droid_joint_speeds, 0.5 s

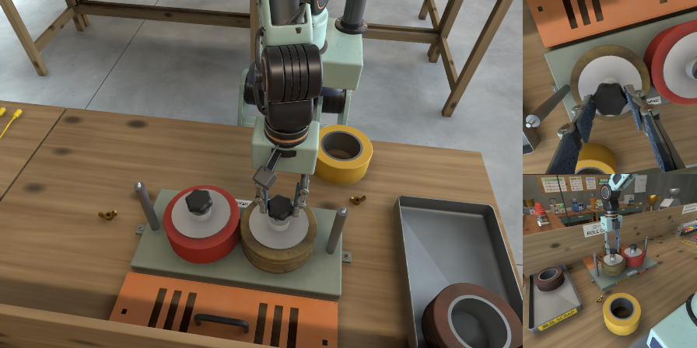R joints 23 31 32 101 -20 53 -164, 523 11 173, 0 0 -100, 2 -100 0, 47. Torso joints 388. Base. Camera 909 30 729, -63 -9 -77, -15 99 1

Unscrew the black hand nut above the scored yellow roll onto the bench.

[0.06, -0.14, 0.05, 0.06, 0.08, 0.07, -0.03, 0.74, 0.000, 0.000, 0.000, 0.000]
